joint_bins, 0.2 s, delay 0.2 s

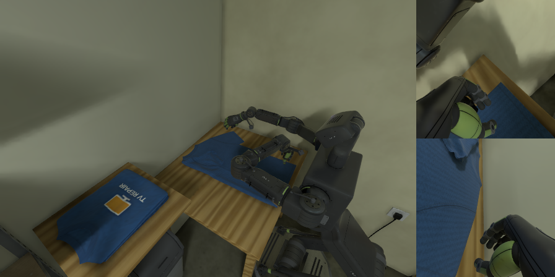R joints 74 39 -63 58 76 -47 -52, 724 -321 884, 48 -29 -83, 59 80 6, 26, tips 15 26 124, 21 68 126, 4 67 125, -13 67 122, -27 70 109. L joints 90 -5 -88 106 80 -57 17, 243 -208 889, 0 1 -100, 12 99 1, 26, tips 15 -26 124, 21 -67 126, 4 -67 125, -12 -68 122, -28 -70 109. Torso joints 319. Base. Camera 64 775 1745, 50 -62 -60, -79 -61 -2

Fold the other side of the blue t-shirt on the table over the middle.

127 128 132 118 135 128 114 69 128 128 128 128 128 128 128 128 128 128 128 128 128 128 128 125 114 125 114 125 130 127 69 128 128 128 128 128 128 128 128 128 128 128 128 128 128 128 128 128 128 128
